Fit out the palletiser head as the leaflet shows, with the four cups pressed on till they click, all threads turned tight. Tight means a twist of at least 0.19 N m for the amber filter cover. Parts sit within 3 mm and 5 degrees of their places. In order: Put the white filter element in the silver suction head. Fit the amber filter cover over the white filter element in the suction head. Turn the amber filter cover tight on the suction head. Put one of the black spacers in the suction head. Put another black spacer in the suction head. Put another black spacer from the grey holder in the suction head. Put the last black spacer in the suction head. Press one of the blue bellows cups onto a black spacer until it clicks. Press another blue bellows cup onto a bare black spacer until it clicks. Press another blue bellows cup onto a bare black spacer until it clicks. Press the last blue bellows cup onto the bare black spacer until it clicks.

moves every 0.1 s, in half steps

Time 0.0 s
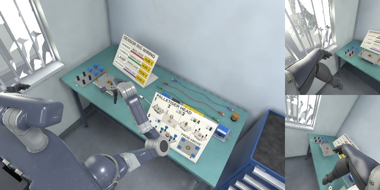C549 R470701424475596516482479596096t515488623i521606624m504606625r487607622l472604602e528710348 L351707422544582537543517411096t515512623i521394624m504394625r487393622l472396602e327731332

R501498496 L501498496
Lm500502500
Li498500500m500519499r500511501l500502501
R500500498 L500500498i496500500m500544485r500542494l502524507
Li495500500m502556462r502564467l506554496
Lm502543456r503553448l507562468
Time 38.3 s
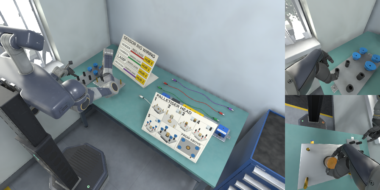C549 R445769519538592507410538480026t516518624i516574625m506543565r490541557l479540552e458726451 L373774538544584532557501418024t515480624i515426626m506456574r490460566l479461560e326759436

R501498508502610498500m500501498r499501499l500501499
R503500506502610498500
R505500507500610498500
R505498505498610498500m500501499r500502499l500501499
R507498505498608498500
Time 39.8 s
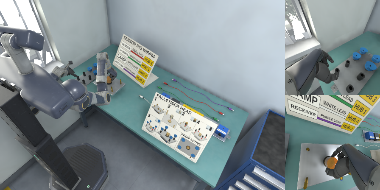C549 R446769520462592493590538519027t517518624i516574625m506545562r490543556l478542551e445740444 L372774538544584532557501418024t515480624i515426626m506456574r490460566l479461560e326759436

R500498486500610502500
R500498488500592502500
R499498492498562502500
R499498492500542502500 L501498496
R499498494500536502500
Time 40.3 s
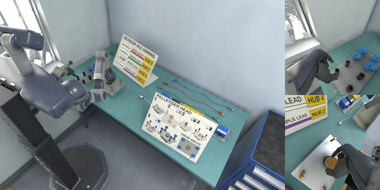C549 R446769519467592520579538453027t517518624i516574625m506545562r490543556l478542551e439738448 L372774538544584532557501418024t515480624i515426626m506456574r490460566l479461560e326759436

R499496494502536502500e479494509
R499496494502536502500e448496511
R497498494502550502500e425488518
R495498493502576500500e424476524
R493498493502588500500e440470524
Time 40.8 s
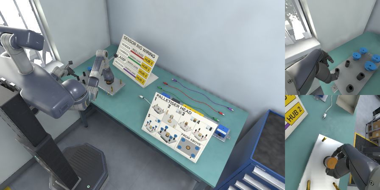C549 R446769519481592533548538421027t517518624i516574625m506545562r490543556l478542551e424735452 L372774538544584532557501418024t515480624i515426626m506456574r490460566l479461560e326759436

R493498493502584500500e459470522
R493498495502566502500t500513498i501488498e467472518
R496498497502536502500t500502500i500498500e478480511
Rt500499500i500501500
R498498498t500498500i500503500
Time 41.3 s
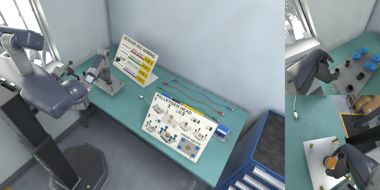C549 R446769518498592538505538408029t517516625i516575625m506545562r490543556l478542551e416729456 L373774538544584532557501418024t515480624i515426626m506456574r490460566l479461560e326759436

R498498498502500500500t500497500i500503500
R500498498t500496500i500505500m500499502r500499501l500499501
Rt499496500i500505500m500499506r500499502
Rt498498500i499504500m500500507r500498506l501498505
Rm500500506r500499504l501499504
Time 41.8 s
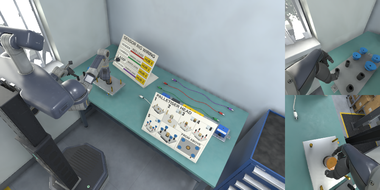C549 R445769518498592539505539408037t516511625i516581625m506544567r490542558l478541552e416729455 L372774538544584532557501418024t515480624i515426626m506456574r490460566l479461560e326759436

Rt499501500m500500506r500498507l501499506
R502500498m500499505r500499505
Rl500499504
Rr500500502l500500502
R500498498l500500501
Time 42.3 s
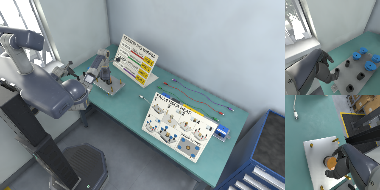C549 R446770518498592539505539408036t515512625i515582625m506543574r490540566l479539559e416729455 L372774538544584532557501418024t515480624i515426626m506456574r490460566l479461560e326759436

R500498498500498500500
R502498498500476500500e490496501
R504498499500446500500
R504498499502420500500
R506500501502402500500
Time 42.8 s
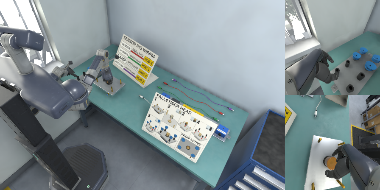C549 R446769519480592534546540420036t515512625i515582625m506543574r490540566l479539559e416731454 L372774538544584532557501418024t515480624i515426626m506456574r490460566l479461560e326759436

R508500503500394500500
R508500503500392500500
R503498505500392500500
R501498506500392500500
R499500506500392500500
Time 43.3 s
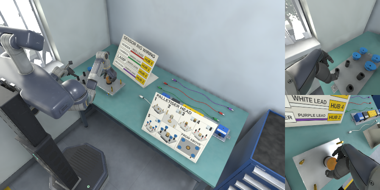C549 R446769519461592500592539498036t515512625i515582625m506543574r490540566l479539559e422738449 L372774538544584532557501418024t515480624i515426626m506456574r490460566l479461560e326759436

R499500506502392500500
R497498504502392500500
R495498503502394500500e517506494
R495500503500394500500
R494498503500392500500
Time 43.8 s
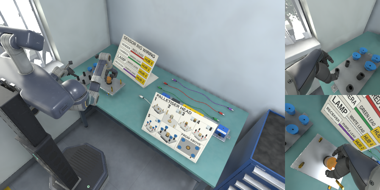C549 R446770520479592466549540578036t515512625i515582625m506543574r490540566l479539559e428741446 L372774538544584532557501418024t515480624i515426626m506456574r490460566l479461560e326759436

R492498501502392500500
R492498499502392500500
R492498497500392500500
R493498495500394500500
R493500493500394500500
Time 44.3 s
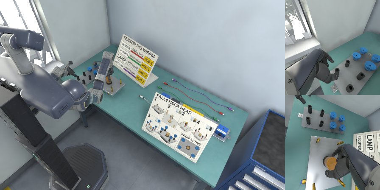C549 R445769520518592465458540582036t515512625i515582625m506543574r490540566l479539559e434739448 L372774538544584532557501418024t515480624i515426626m506456574r490460566l479461560e326759436

R493500493500392502500
R495498491500392502500
R497498490502394500500
R497498490502394500500
R499498490500392500500
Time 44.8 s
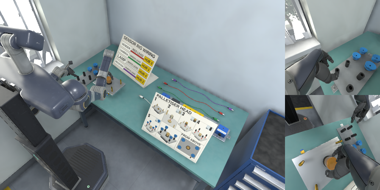C549 R445769519539592497408539506036t515512625i515582625m506543574r490540566l479539559e439735451 L372774538544584532557501418024t515480624i515426626m506456574r490460566l479461560e326759436

R502500488500392500500
R504500488500394502500
R503498490498394502500
R505498493500394500500t500502500i500497500
R507500493500404500500t500509500i500495500
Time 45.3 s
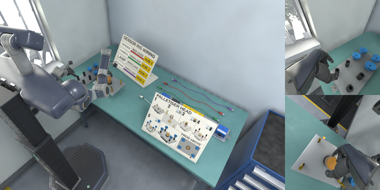C549 R445769519523592532446539426034t515513625i515580625m506543574r490540566l479539559e444731453 L372774538544584532557501418024t515480624i515426626m506456574r490460566l479461560e326759436

R505500495500422500500t500505500i500495500
R503498496500452500500t500504500i500495500
Rt499498500i500498500
R498498498500496500500t499507499i501494500
Rt500515497i502487498m500500497r500500497l500500498
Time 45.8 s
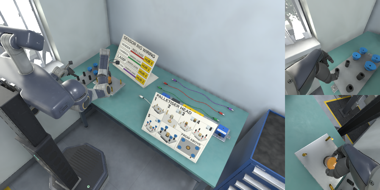C549 R445769518512592537471539413028t516517625i515576626m506543574r490540566l479539559e446731452 L373774538544584532557501418024t515480624i515426626m506456574r490460566l479461560e326759436

Rt501522495i503481496l501500497
Ri502481496m500500497r500500497
Rt500521495i502480495m500500497r500500497l501501497
R498498498500512500500m500500497r500500497
R496498499502540500500m500500497l500500498
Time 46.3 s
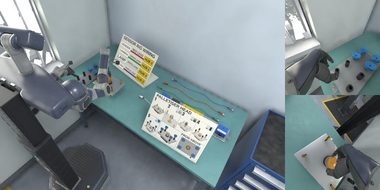C549 R445770519515593535464538415026t515519624i516575625m506544569r490540561l479540555e446730453 L373774538544584532557501418024t515480624i515426626m506456574r490460566l479461560e326759436

R494498501502568498500t501521496m500500497r500500497l500500498
R494498501502590498500
R494498503502602498500m500500497r500501497l500501498
R495498505502608498500
R497498506502608498500
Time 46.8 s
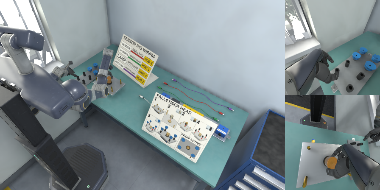C549 R445770519538592509411539476026t515519624i516575625m506544565r490541557l479541552e442732453 L373774538544584532557501418024t515480624i515426626m506456574r490460566l479461560e326759436

R499498506502608498500t503521496i501480496m500501498r499501499l500501498
R501498508502608498500
R501498506500608498500
R503498506500606498500m500501499r500502499
R505498507500606498500e475518488
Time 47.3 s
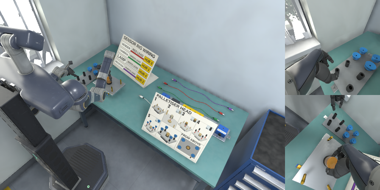C549 R445770520527592472433539564026t517519625i515575625m506545563r490542556l478542551e438737449 L373774538544584532557501418024t515480624i515426626m506456574r490460566l479461560e326759436

R505498505500608498500
R508498503500608498500
R508498501498608498500
R508498499498608498500
R508498497498608498500
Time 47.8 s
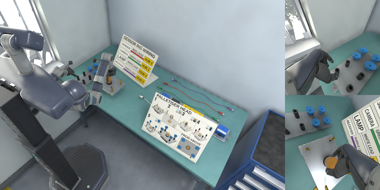C549 R446770520490592463521539590027t517518625i515575625m506545563r490543556l478542551e432741446 L372774538544584532557501418024t515480624i515426626m506456574r490460566l479461560e326760436

R509498495498608500500t500521495
R509498495498608500500
R507498493498608500500
R505498491496608499500
R506498489496606499500
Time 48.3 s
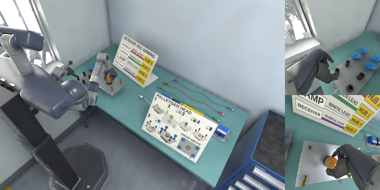C549 R446770520463592489588539528027t515518624i514574625m506545563r490543556l478542551e426741446 L372774538544584532557501418024t515480624i515426626m506456574r490460566l479461560e326760436

R504498488498606502500
R502498488498608502500
R500498488498608502500
R498498488498608502500
R495498489500608502500
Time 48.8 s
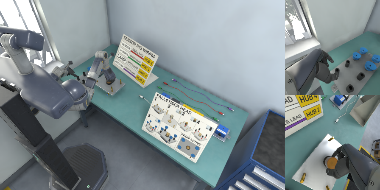C549 R446770519471592526570539440027t514518624i514574625m506545563r490543556l478542551e419737450 L372774538544584532557501418024t515480624i515426626m506456574r490460566l479461560e326760436

R493498491500608502500
R493498493500602502500
R493498493500588502500e481466522
R495498495502566502500t502513498i502488498e475468517
R496498497502534500500t500502500i500498500
